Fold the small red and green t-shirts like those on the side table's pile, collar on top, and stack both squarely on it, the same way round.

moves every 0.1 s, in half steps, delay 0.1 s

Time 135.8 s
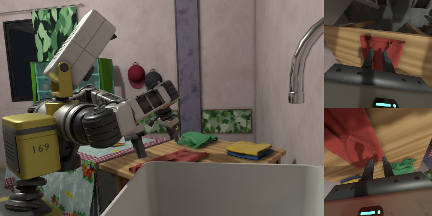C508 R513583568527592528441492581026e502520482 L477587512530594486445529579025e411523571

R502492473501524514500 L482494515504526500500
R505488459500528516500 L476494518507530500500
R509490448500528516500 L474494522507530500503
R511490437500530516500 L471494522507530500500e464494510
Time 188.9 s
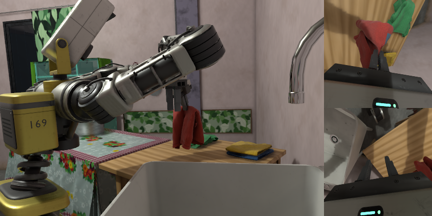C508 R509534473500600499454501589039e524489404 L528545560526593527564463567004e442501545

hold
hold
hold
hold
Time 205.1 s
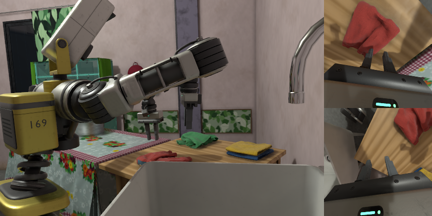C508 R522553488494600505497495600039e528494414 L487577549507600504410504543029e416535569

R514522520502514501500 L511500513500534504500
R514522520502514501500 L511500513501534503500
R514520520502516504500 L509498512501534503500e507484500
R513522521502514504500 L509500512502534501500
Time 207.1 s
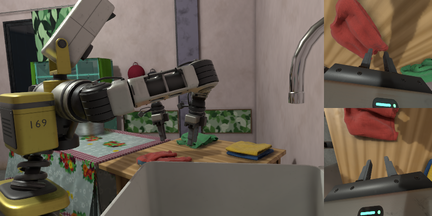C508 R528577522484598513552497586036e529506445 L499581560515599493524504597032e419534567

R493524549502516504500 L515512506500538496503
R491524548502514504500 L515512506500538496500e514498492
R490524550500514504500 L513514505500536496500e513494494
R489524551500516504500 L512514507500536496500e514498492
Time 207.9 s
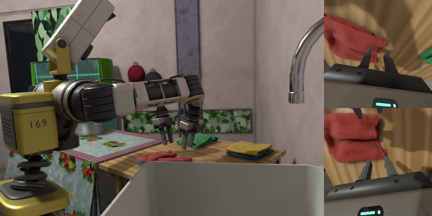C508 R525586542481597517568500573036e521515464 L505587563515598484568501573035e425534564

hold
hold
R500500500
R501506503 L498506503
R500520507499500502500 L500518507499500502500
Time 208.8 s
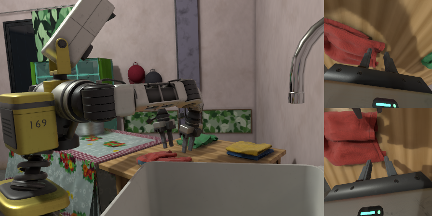C508 R525592544480597516568502573036e519519467 L505592565513598483568503573035e426536562

R499524506497500501500 L500524504
R501522503496500502500 L500522504498500503500
R502520501497500501500 L501520503
R500520500 L502518501
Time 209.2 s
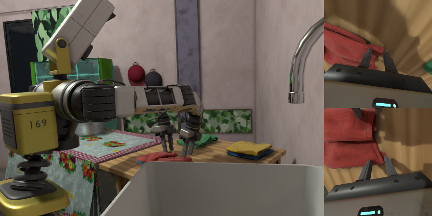C508 R525597545479597513568505573036e516524471 L505597566511598482568506573035e428538560

R500518500 L500518500
R500518500 L500518500
R500514500 L500512500
R502506501500500500497
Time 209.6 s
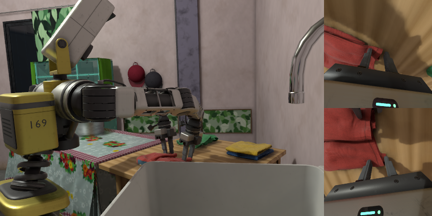C508 R525601545479597513568505573036e515526472 L505601566511598482568506573035e429540558

L500500500
hold
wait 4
L500502500
R500502500 L500504500
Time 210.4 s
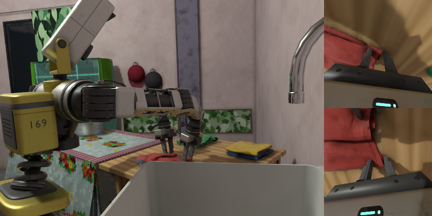C508 R525601545479597513568505573033e515527472 L505601566511598482568506573035e429540558

R500506500 L500506500
R500508500 L500508500
R500508500 L500508500
R498508499 L500508500
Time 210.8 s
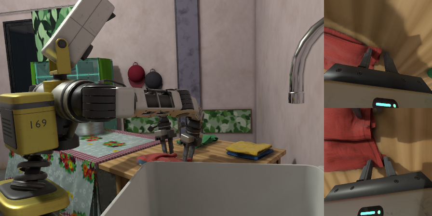C508 R525602545479597513568505573033e514528473 L505603566511598482568506573035e429540558

R498508499 L500508500
hold
L500508500
hold
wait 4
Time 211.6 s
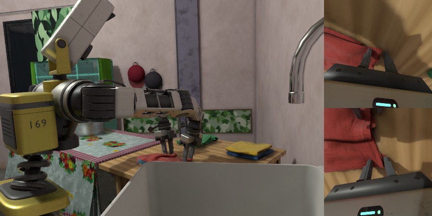C508 R525603545480597513568504573033e514528472 L505603566511598482569506573035e430541558

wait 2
R499510497 L498508499
R498508496497500501497 L498506496500500500495
R496508495 L496508495
R494508494499500502495 L496508495500500500494
R493508492 L496508495
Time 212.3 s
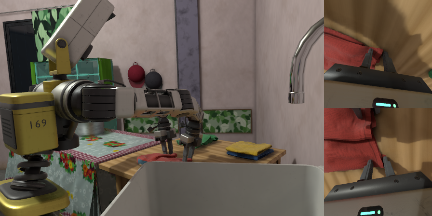C508 R525603545480597513568504573025e514528472 L504603565511598482569506573024e429541558

R493508492499500502494 L495508497500500500496
R495510493 L493510496
R494510494497500501495 L494510494502500501495
R492510493 L494510494
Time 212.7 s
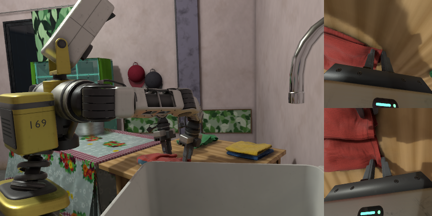C508 R524603544480597514568504573014e516527471 L504603564511598482569506572015e428541559

R492510491499500502493 L494510494499500502493
R493510492499500502493 L494510494499500502493
R496508495497500501495 L495512497
L497512498500500500495
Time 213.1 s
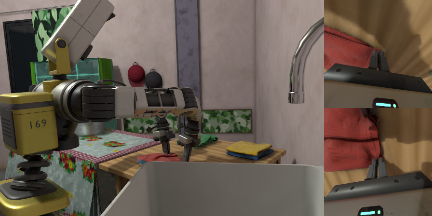C508 R523603543480597514568504573005e517526469 L503603563511598482569505572006e427542560

R499510497 L497510498
R499510497500500500500
hold
hold
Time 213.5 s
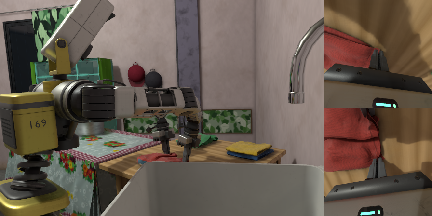C508 R523603543480597514569504573003e517526469 L503603563512598483569505572003e426542560

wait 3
R498496496 L494494499
R497480494501500498500 L489478498503498499500
R498466492503500495500 L489466498505498496500
R496462491503500495500 L490462497505500496500
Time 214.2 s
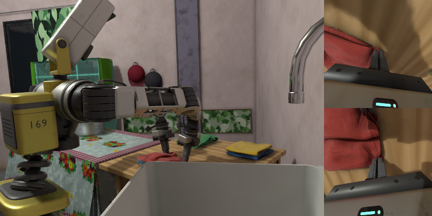C508 R522601542480597514568504573003e519524468 L502601563512598483568504573003e424541562

R493464492502500497500 L489464496504500498500
R493466492502500497500 L487466495504500498500
R493466492502500497500 L487466495502500497500
R492466491502500497500 L488466493502500497500
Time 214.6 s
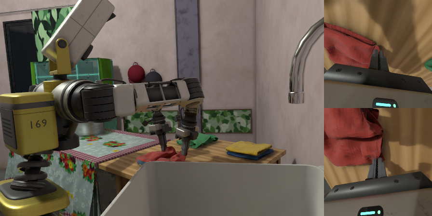C508 R521593540484597515569500573003e522517463 L499593562514598487568500573003e419539566

R492466491503500495500 L486468492504500498500
R490468490 L486468492504500498500
R490468490502500497500 L486468492504500498500
R488468489 L484468491
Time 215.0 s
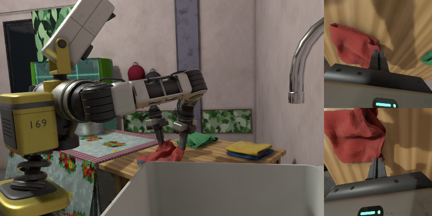C508 R519586538487598517569496573003e524511459 L496586560517598489568496573003e415537569

R487466486502500497500 L482466487503500499500
R486468485 L482466487503500499500e484478512
R484468484501500498500 L481468485503500499500e485482510
R482468483499500497500 L478470485e486488508
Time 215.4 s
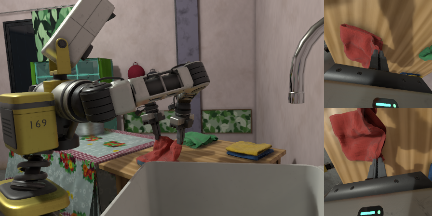C508 R516578535489598519568494573003e525505455 L493578558518598492568494573003e412533571

R480470482500500496500 L478472483503500499500
R479474481 L478472483504500500500
R480476479501500498500 L478474483
R480476479501500498500e498472483 L479476481503500499500
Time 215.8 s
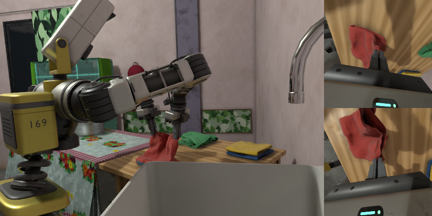C508 R512572531491598519569492572003e525500451 L488572555518598494568492573003e408531573

R480478479 L477480480
R478480478498500499500 L475482479502500501500
R476484477 L474484478
R475484476 L472484477
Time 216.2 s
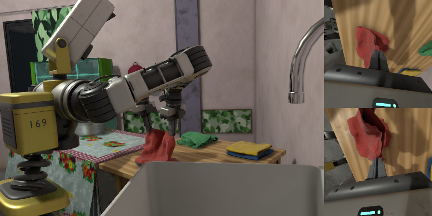C508 R508567526493598519568491572003e525495448 L483567550518598496568490572003e406529574

R473486475499500497500 L473484475
R474488473 L474486473501500503500
R472488472 L471488474
R474490473 L471492474
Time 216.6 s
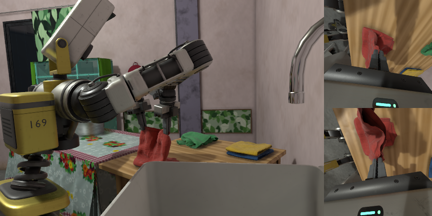C508 R502564521494598518568491572003e525491444 L477564545517598496568491572003e403528575

R484494484 L482496483
hold
hold
hold
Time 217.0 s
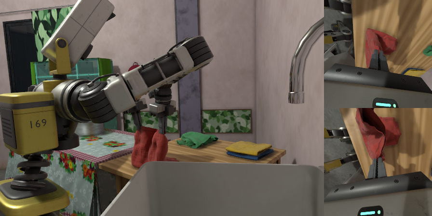C508 R498563517494598518568491572003e525489442 L473563541517598496568491573003e402528575

hold
hold
hold
hold
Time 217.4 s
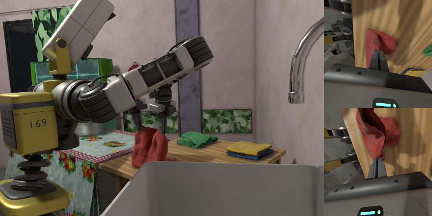C508 R498563517494598518568491572003e525489442 L473563541517598496568491572003e402528575

R498500499
hold
hold
R504486498502500497500 L501484498504498498500
R507472495504500493500 L503470499507498495500
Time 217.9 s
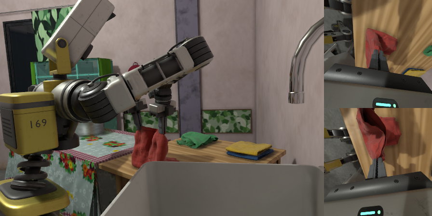C508 R498563517494598518568491572003e525489442 L473563541517598496568491572003e402528575

R510464494505500491500 L505464499507500495500
R510464494505500491500 L505466499507500495500
R511466497504502493500e490476485 L506464501507500495500
R511466497502502492500 L506464501507500495500e507474500
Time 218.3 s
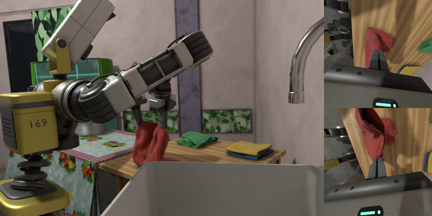C508 R500556516499598521568485572003e524486438 L474556541520598501567485572003e404524575

R510466499502500492500 L506466501507500495500e508470498
R510466499505500491500 L508466502507500495500e510478499
R510466499505500491500 L507466504507500495500e509478496
R509466501504500493500 L509466505507500495500e504468498
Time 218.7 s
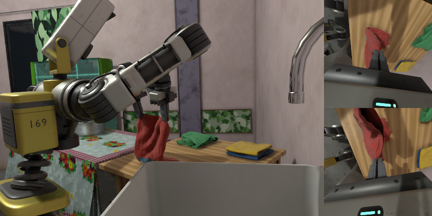C508 R502548516505597524567479571003e522481435 L475548541524597507567479571003e405519575

R511464504506500494500 L510466506507500495500e502458497
R513464505506500494500 L512464507507500495500e502464497
R516464509507500492500 L513464510506500494500
R518466513507500492500 L516464512507500492500
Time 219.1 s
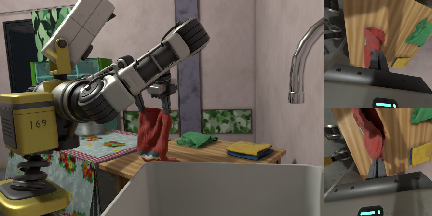C508 R505541516510596528566473570003e521479433 L477540543527595512566472570003e406512574

R522464515507500495500 L522464515508500493500
R522464517507500495500 L522464517507500495500
R524464518507500492500 L523466520506500494500
R523464520507500492500 L525464521507500492500
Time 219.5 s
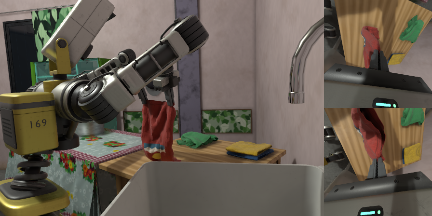C508 R509533519514594532565467568003e520477432 L482533546531594517565466568003e408508573

R525466521507500492500 L526464519507500492500
R526466522506500494500 L526466519507500492500
R525468521507500495500 L525468521508500493500
R523470520508500493500 L525470521508500493500
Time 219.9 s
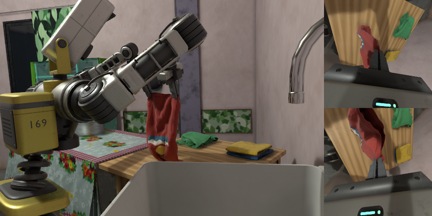C508 R515525524519591536563460567003e519476433 L487525550536591521563460567003e410504572

R525470521507500492500 L525470521506500494500
R523470520506500494500 L523472520506500494500
R523472520505500496500 L523472520506500494500
R525474521505500496500 L525472521505500496500
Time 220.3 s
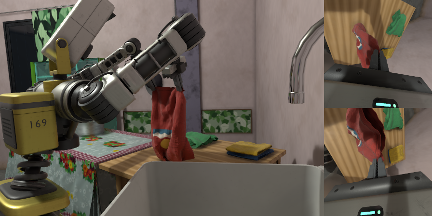C508 R520519528523588541561454565003e518475435 L492519555540588525561454565003e412501570

R525474524505500496500 L524472523505500496500
R525474524506500494500 L524476523506500494500
R526474522506500494500 L526476522506500494500
R526476522506500494500e492494514 L526474522506500494500
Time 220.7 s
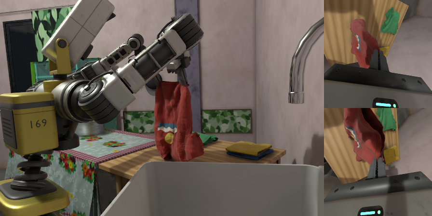C508 R525513533526586544559450563003e517475438 L497513559543586528560450563003e415499568

R525478524505500496500e491494516 L525476524506500494500
R525476524505500496500 L527478525506498494500
R527478525506500494500 L529478526505498496500
R525480524506500494500 L525480524505500496500
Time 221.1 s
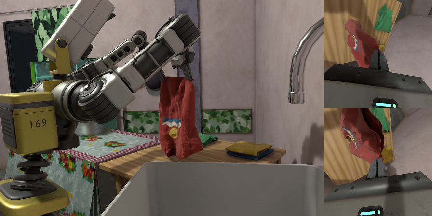C508 R531508538528584547558446562003e516474441 L503508564546583531557446561003e418496566

R514488515504500498500 L514488515
R504496505 L504496505
hold
hold
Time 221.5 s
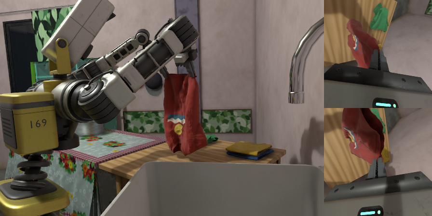C508 R534505541530582549556443560003e515475444 L507505568547582533556443560003e420495564

L500500500
hold
hold
hold
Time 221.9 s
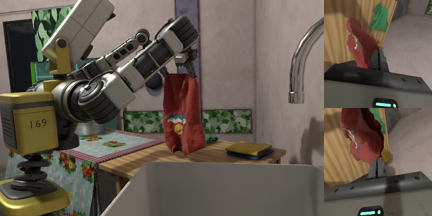C508 R534505541530582549556443560003e515475444 L507505568547582533556443560003e420495564

hold
hold
hold
hold
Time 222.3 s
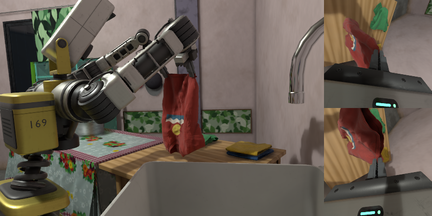C508 R534505541530582549556443560003e515475444 L507505568547582533556443560003e420495564

hold
hold
hold
hold
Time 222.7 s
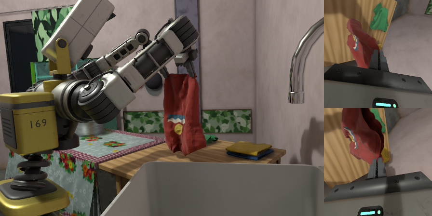C508 R534505541530582549556443560003e515475444 L507505568547582533556443560003e420495564

hold
hold
hold
hold
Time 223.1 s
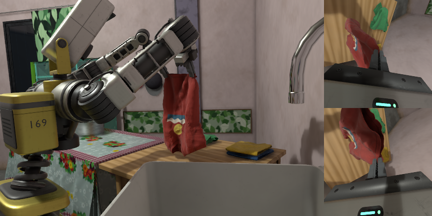C508 R534505541530582549556443560003e515475444 L507505568547582533556443560003e420495564

hold
hold
hold
hold
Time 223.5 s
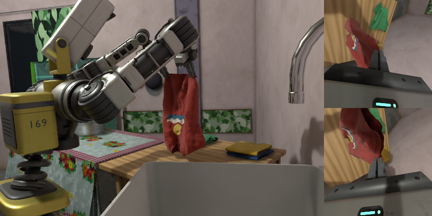C508 R534505541530582549556443560003e515475444 L507505568547582533556443560003e420495564

hold
hold
hold
hold
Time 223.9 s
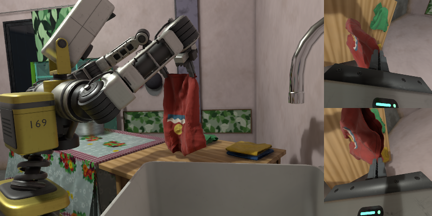C508 R534505541530582549556443560003e515475444 L507505568547582533556443560003e420495564

hold
hold
hold
hold
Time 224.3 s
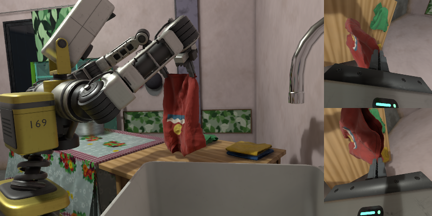C508 R534505541530582549556443560003e515475444 L507505568547582533556443560003e420495564

hold
hold
hold
hold
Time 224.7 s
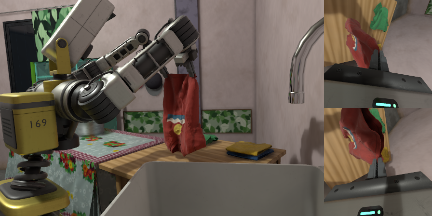C508 R534505541530582549556443560003e515475444 L507505568547582533556443560003e420495564

hold
hold
hold
R521500519504500498500 L521500519504500498500
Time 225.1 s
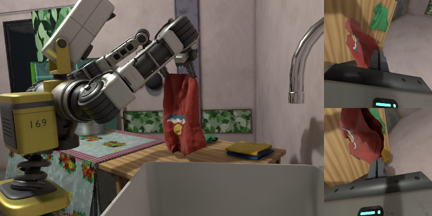C508 R534505541530582549556443560003e515475444 L507505568547582533556443560003e420495564

R543500538505500496500 L540500539507500495500
R548502544506500494500 L546502545506500494500
R544500539508500493500 L541500542506500494500e518496485
R540498535508500493500 L537498535508500493500
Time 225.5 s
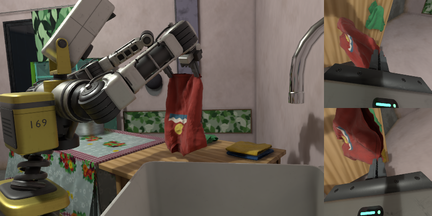C508 R542506548532580551555441559003e515478450 L514505574549580535555440559003e423495562

R537500533506500494500 L534498533508500493500
R531500530506500494500 L531502530507500492500
R529500526508500493500 L528502528507500492500
R526500522508500493500 L524500523506500494500
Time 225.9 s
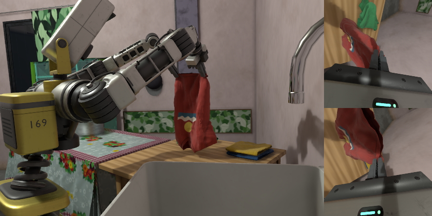C508 R550505555536575555552435555003e514482457 L522505582553575539552435555003e428496558

R524500518506500494500 L522500522507500495500
R521500516506500494500 L518500517508500493500
R517502514507500492500 L515502513507500492500
R512502511507500495500 L512502511506500494500
